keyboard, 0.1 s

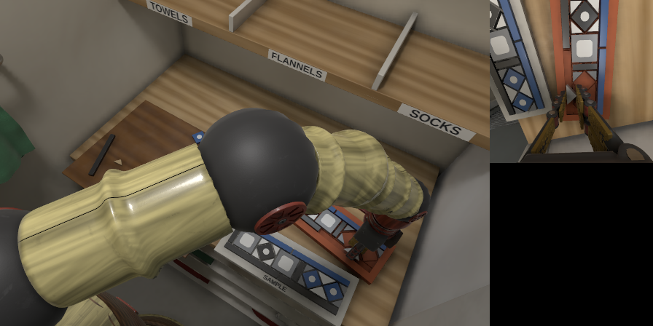R 303 802 287, -1 100 1, 67 0 74, 20. Base. Camera 845, 3 83 56, 100 -3 0

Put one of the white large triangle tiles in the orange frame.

> d3 r1 w2 x3
